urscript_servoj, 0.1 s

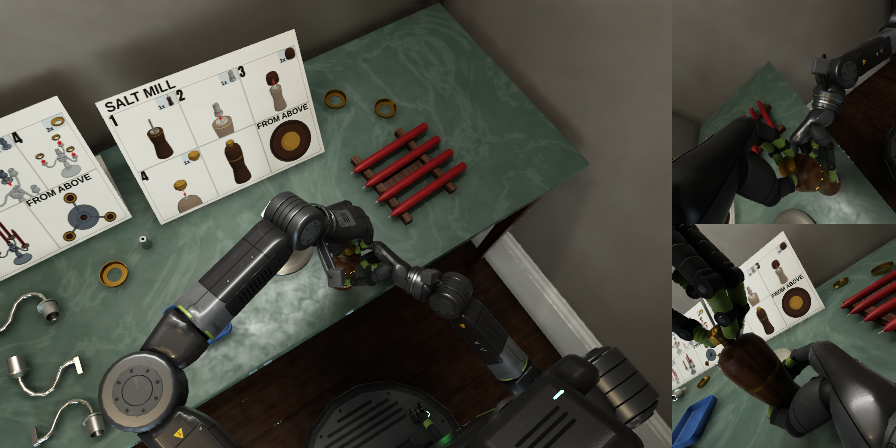R joints -5 10 -12 124 -151 42 -121, 437 -54 61, 32 88 -34, 94 -34 0, 38, tips 15 21 124, 23 73 125, 6 74 125, -10 43 56, -22 42 51. L joints 99 22 -91 93 110 -58 -25, 438 -52 176, 0 2 -100, 2 100 2, 17, tips 14 -31 124, 25 -64 125, 6 -62 125, -10 -40 61, -21 -39 55. Torso joints 273. Base. Camera 170 187 1055, 33 -25 -91, -50 -86 6
servoj([-0.0803, 0.1794, -0.2129, 2.1688, -2.6296, 0.7345, -2.1180]) # right
rq_move(155) # right
set_thumb([0.015, 0.021, 0.124]) # right
set_index([0.023, 0.073, 0.125]) # right
set_middle([0.006, 0.074, 0.125]) # right
set_ring([-0.010, 0.043, 0.056]) # right
set_little([-0.022, 0.042, 0.051]) # right
servoj([1.7358, 0.3850, -1.5875, 1.6185, 1.9183, -1.0054, -0.4288]) # left
rq_move(209) # left
set_thumb([0.014, -0.031, 0.124]) # left
set_index([0.025, -0.064, 0.125]) # left
set_middle([0.006, -0.062, 0.125]) # left
set_ring([-0.010, -0.040, 0.061]) # left
set_little([-0.021, -0.039, 0.055]) # left
set_torso([0.273])
set_base([0.000, 0.000, 0.0000])

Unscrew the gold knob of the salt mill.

servoj([-0.0829, 0.1792, -0.2136, 2.1668, -2.6294, 0.7294, -2.1201]) # right
rq_move(193) # right
set_thumb([0.018, 0.055, 0.112]) # right
set_index([0.021, 0.053, 0.119]) # right
set_middle([0.005, 0.057, 0.120]) # right
set_ring([-0.011, 0.042, 0.056]) # right
servoj([1.8559, 0.4208, -1.7266, 1.7907, 1.6444, -0.8384, 0.1934]) # left
rq_move(250) # left
set_thumb([0.017, -0.054, 0.115]) # left
set_index([0.022, -0.050, 0.121]) # left
set_middle([0.006, -0.053, 0.121]) # left
set_ring([-0.010, -0.040, 0.059]) # left
set_little([-0.021, -0.039, 0.053]) # left
set_torso([0.274])
set_base([0.000, 0.000, 0.0003])
